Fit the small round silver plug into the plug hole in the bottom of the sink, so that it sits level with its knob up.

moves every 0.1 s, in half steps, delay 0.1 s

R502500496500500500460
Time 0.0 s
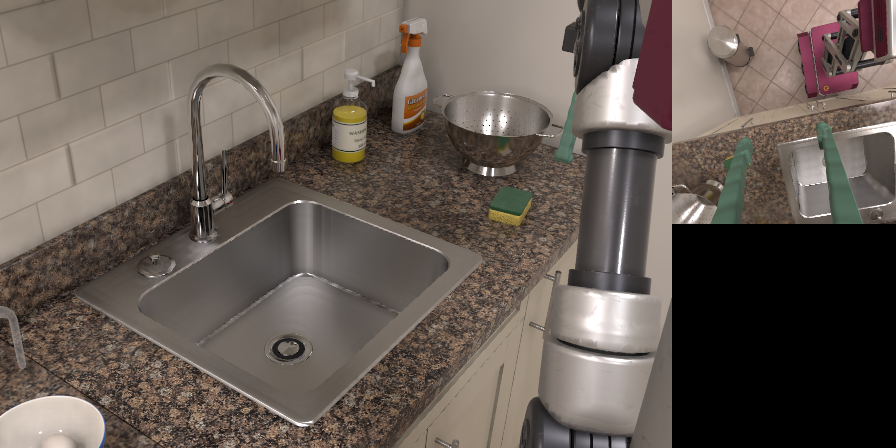C532 R594627515500600500441500420096e580559429

R491506495502500502460
R467516490504502504460
R439526485504502504467
R416534482505504507500
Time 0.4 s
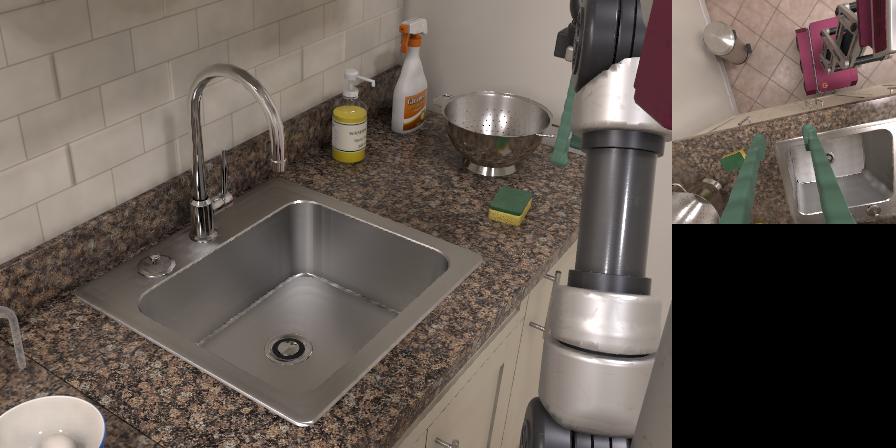C532 R587631514498600502440500420044e577557426

R403540484507504509500
R399538484509504509500
R397534486509504509500
R395532488507504509500
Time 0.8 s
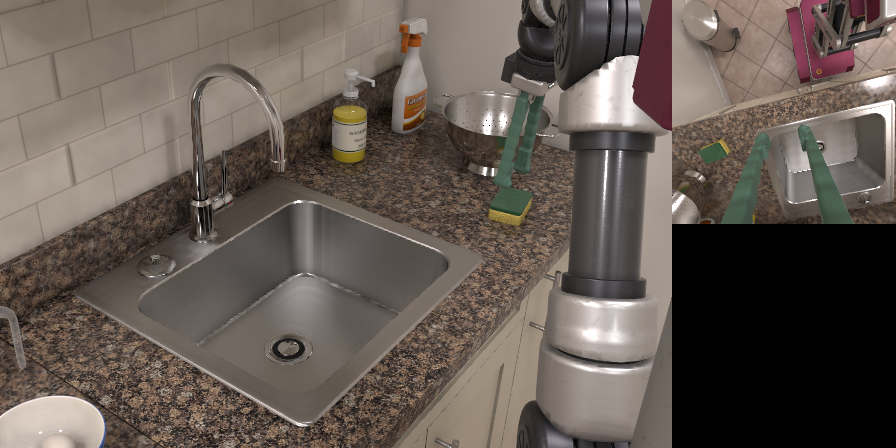C532 R565639511492599508437501422044e571553419

R394532491507504509500
R394530493507504509500
R394528493507502509500
R396526496507502509500
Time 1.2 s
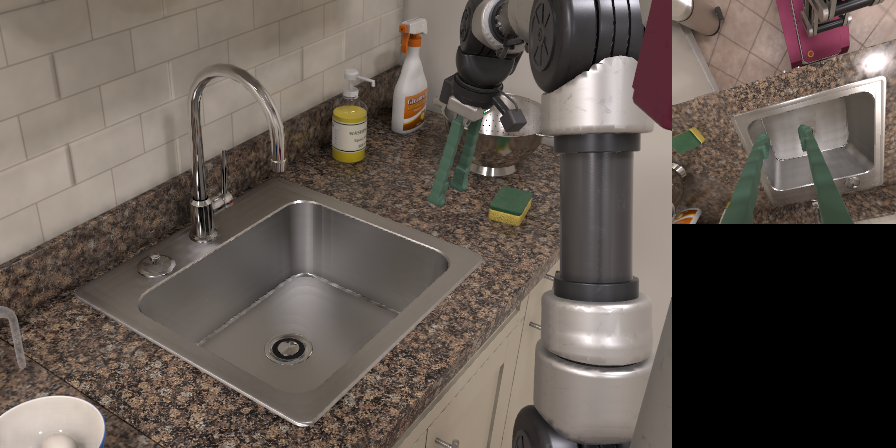C532 R541646510487598513435502424044e565553417

R396526498507504509500
R391524499507504509500
R393524501507504509500
R395524504507504509500
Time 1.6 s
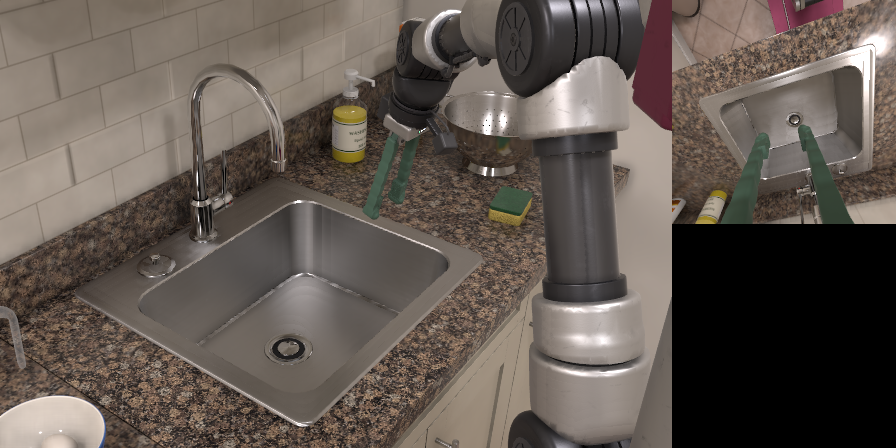C532 R517652510482597518433502426044e558554419

R397522506509502509500
R395522506509502509500
R394520508507504509500
R392522509507504509500
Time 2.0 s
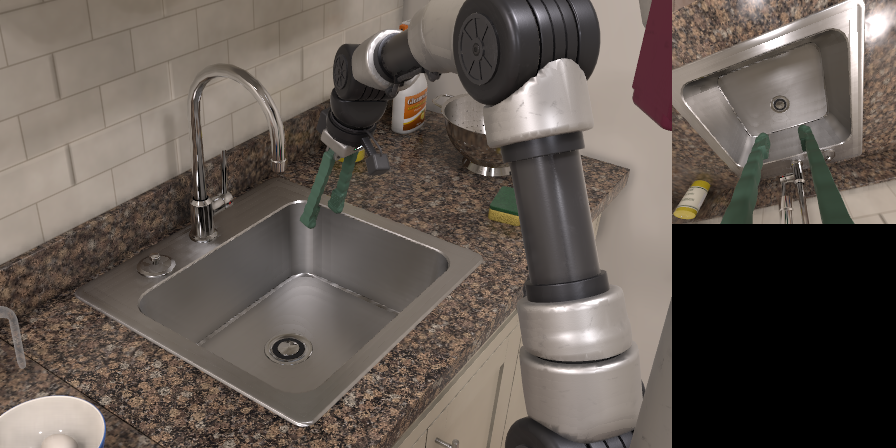C532 R493657512477594524431502428044e549558423

R394524514507504509500
R393522516507504509500
R395524518507502509500
R397526518509502509500
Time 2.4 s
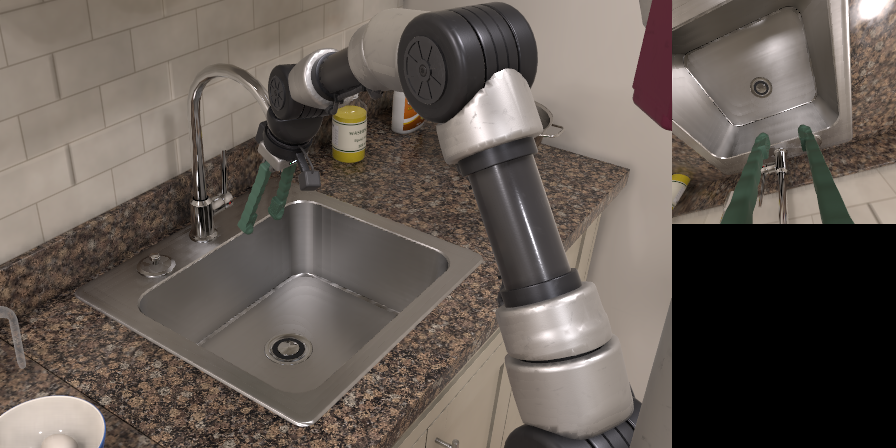C532 R469663516473592529429501430044e536565429

R399526522509504509500
R400528526507504509500
R401532533507502509500
R407538537507502507500
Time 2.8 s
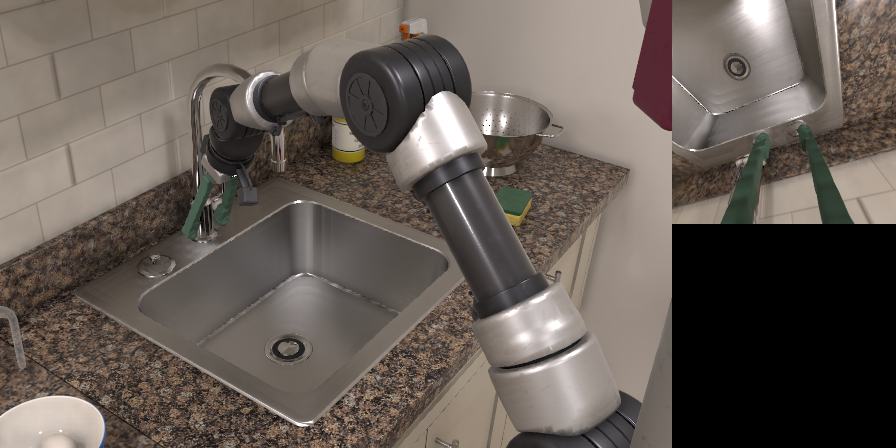C532 R447670522469589534427500431044e522577435

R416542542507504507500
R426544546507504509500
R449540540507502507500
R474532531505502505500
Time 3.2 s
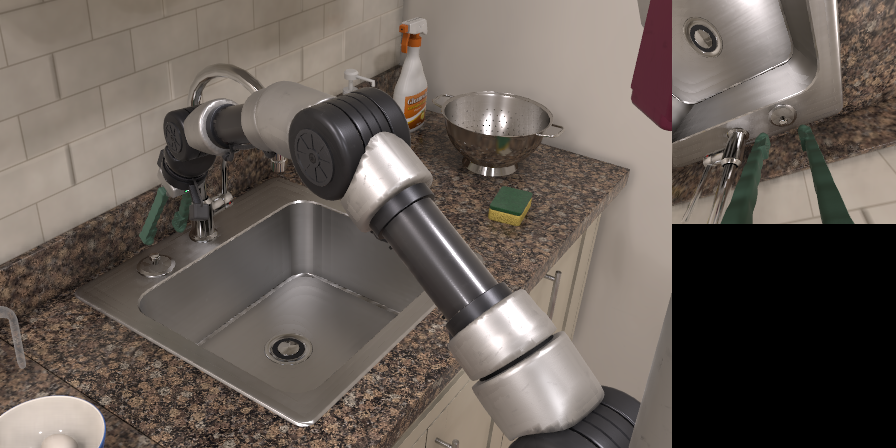C532 R430679532466586538426500433044e511594442

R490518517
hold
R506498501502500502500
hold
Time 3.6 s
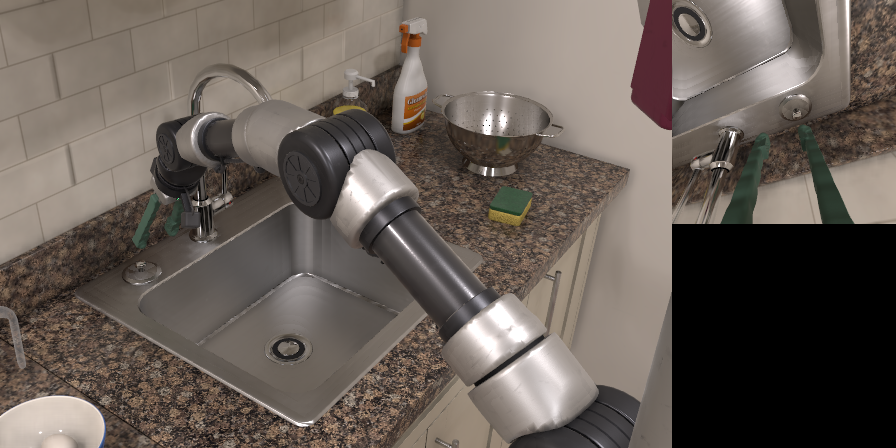C532 R428682535465585539425500434044e509598443

hold
R502500496
R497510492
R491520489
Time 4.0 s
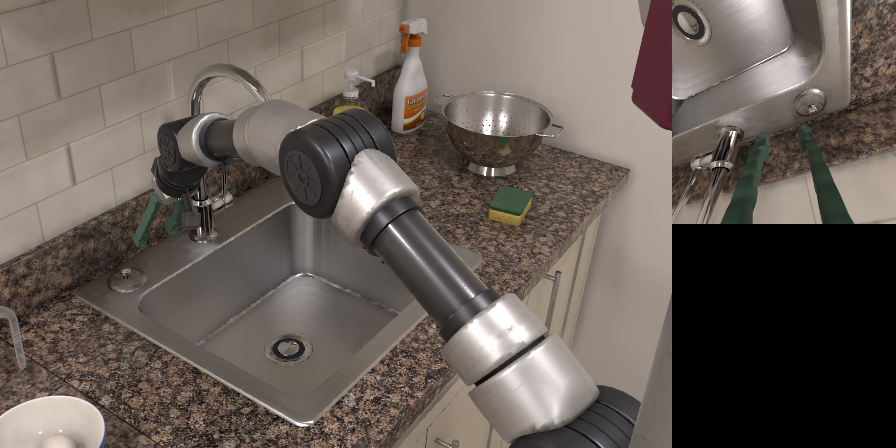C532 R427683535465585539425500434044e509598443

R487530488
R487532490502498502500
R491530495
R494528499
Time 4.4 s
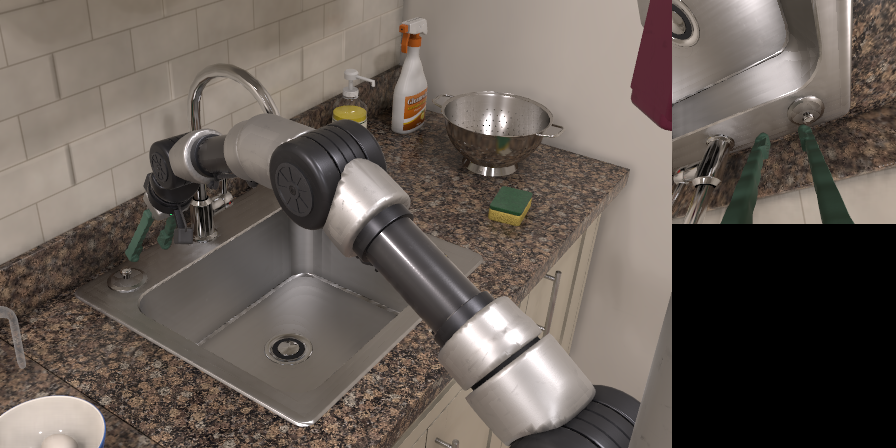C532 R424690533464585540426500433044e506603444

R496522502
R500516500
R502516498500502500460
R502516496500502498460
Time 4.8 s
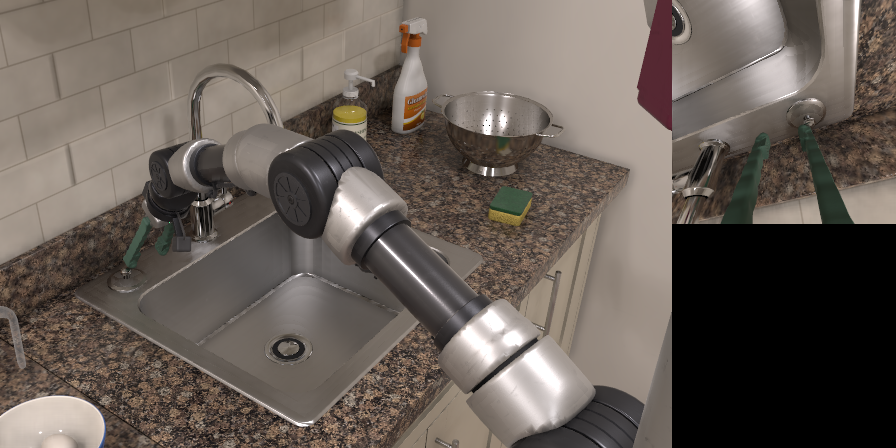C532 R423692534463584540426499433042e506605445

R502514496500500498460
R506506501500500498476
hold
hold
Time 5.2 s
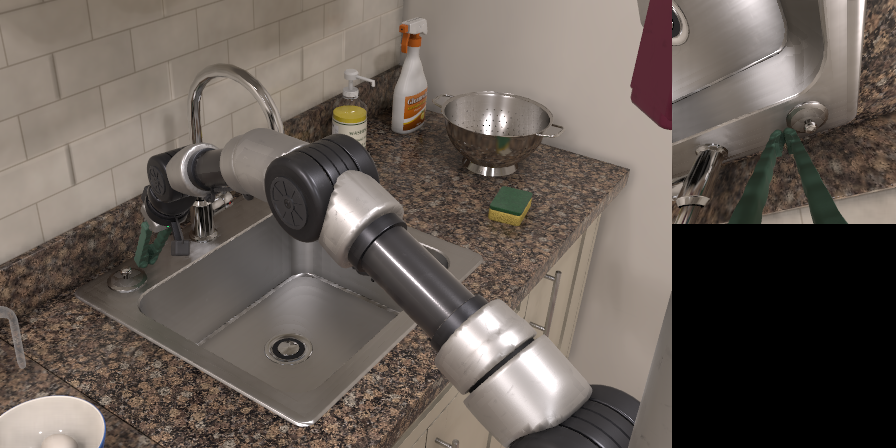C532 R422694534464585539426500433000e505607445

hold
hold
R506498497
hold
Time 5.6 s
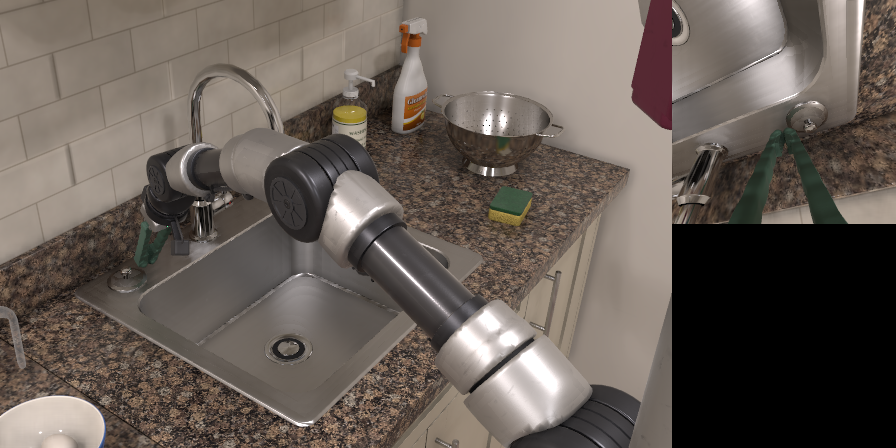C532 R422694534464585539426500433000e505607445

R507496495
R507496495
hold
hold
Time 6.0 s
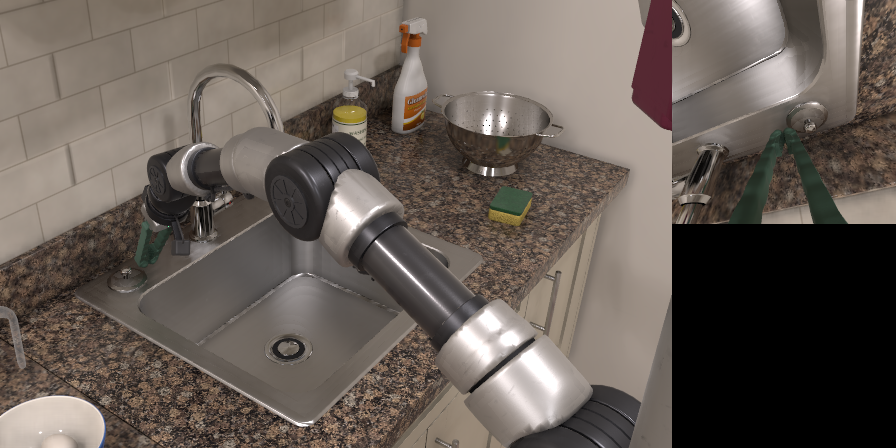C532 R423693534464585539426500433000e505606445

R509478491
R512458481500500500540
R498450466500500498540
R482460451496498496540
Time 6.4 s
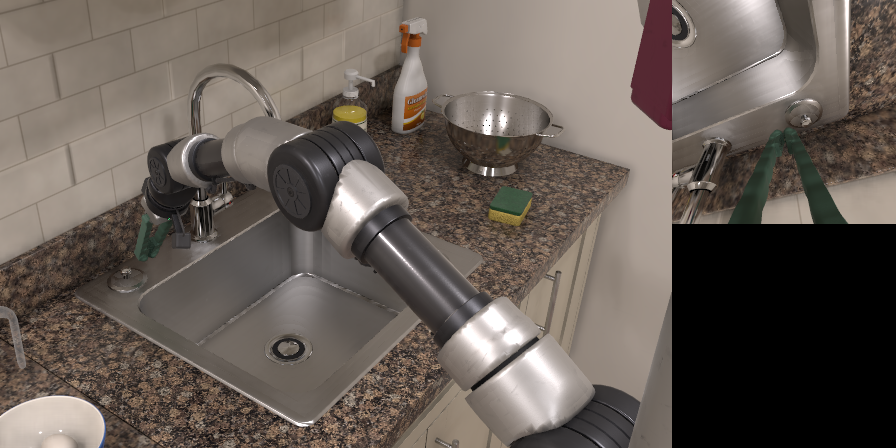C532 R423687530465585540426500433018e506600441

R475478455496498496526
R484488468496498498500
R494496483
hold
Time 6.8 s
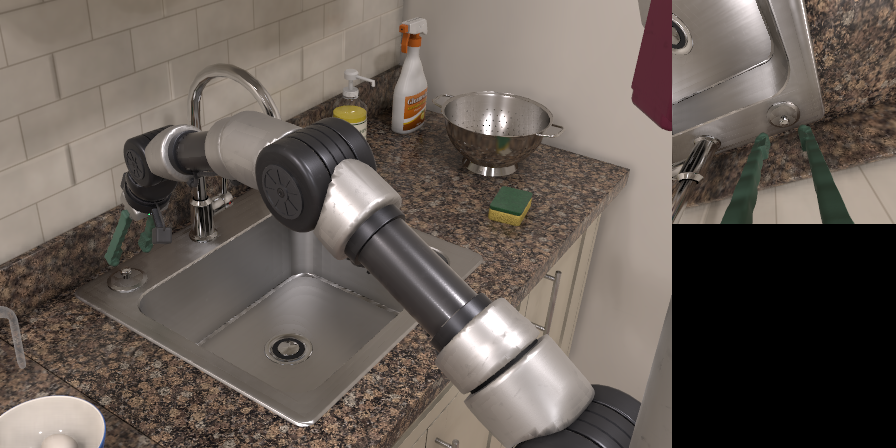C532 R418684524466587537427500432044e503599438

hold
hold
R502514500
R496530504
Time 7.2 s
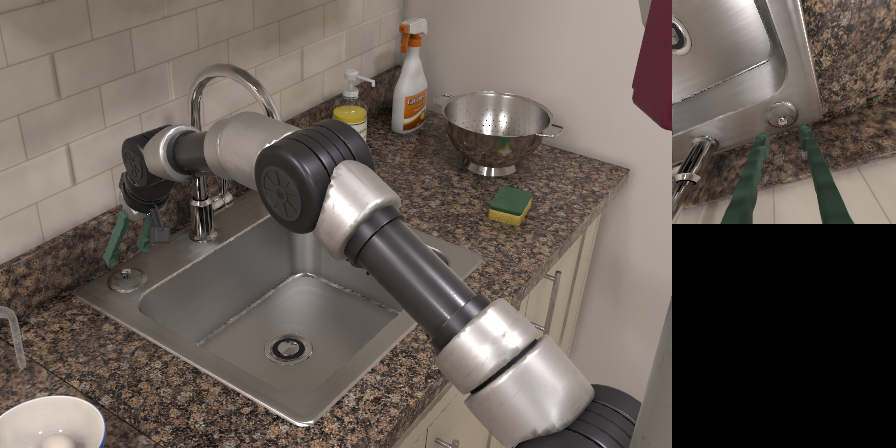C532 R418685524466587537427500432044e503600439

R493538505
R494534503
R498528502
R500520502
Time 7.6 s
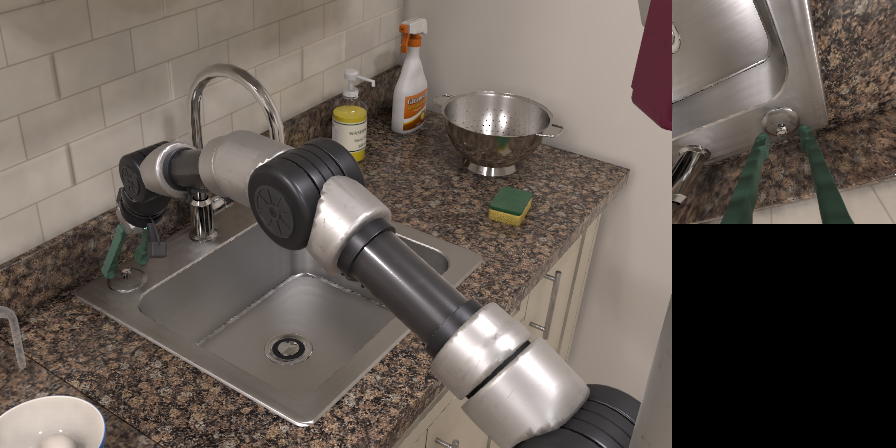C532 R415693526466587536427500432044e500607441

R504512500
hold
hold
R505498495500500500460
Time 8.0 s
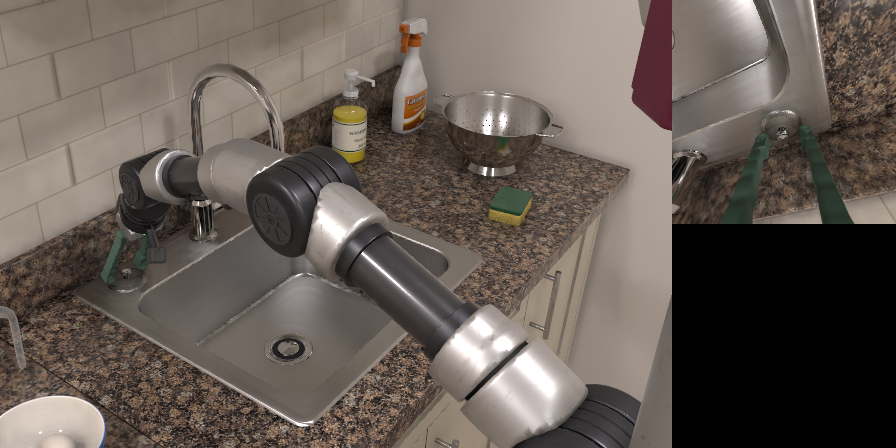C532 R415694526466587537427500432044e500609441

R505498495500500500460
R507498495500500500460
R507498495500500500477
hold
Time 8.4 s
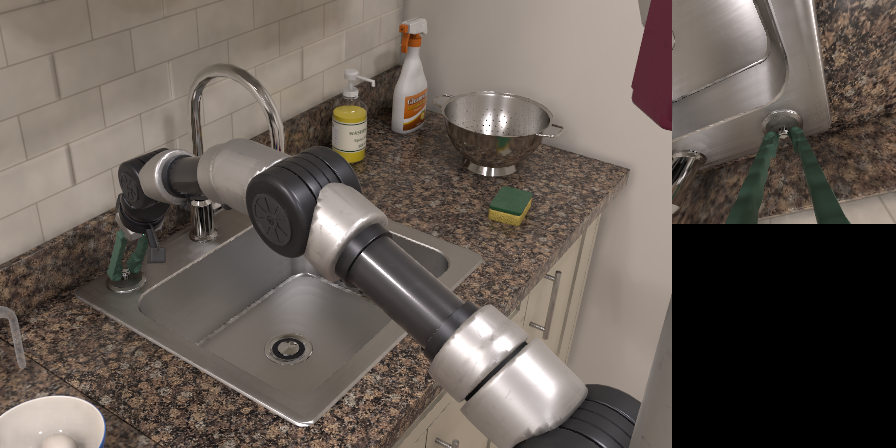C532 R415694526466587536427500432018e500609441

hold
R519478492
R533460490502504500500
R559448491502506500500
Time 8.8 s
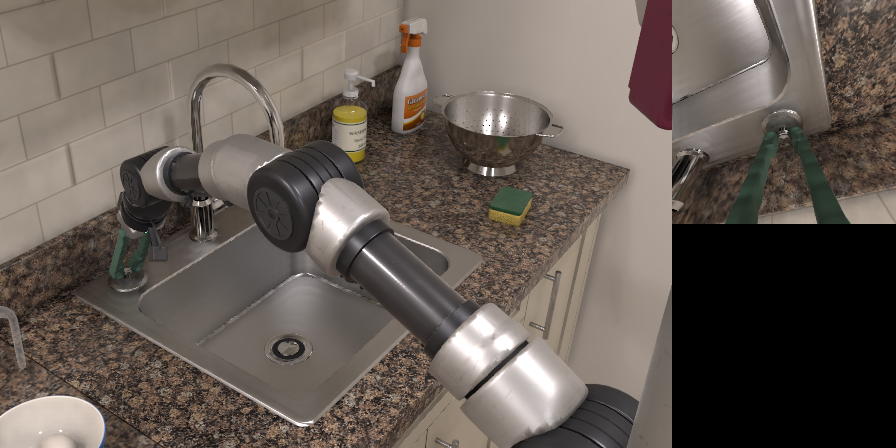C532 R418691526466586537426500433018e502603440

R581454494500508500500
R597472499498508500500
R604492504498508500500
R606510507500510500500
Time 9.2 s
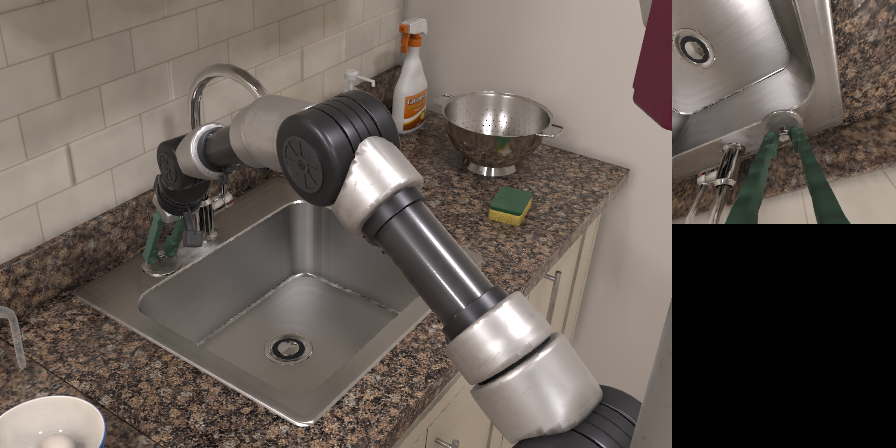C532 R437685525468586539422500437018e512587437

R604522510500510500500
R603534512498508498500
R599542514498508498500
R595548513500510500500
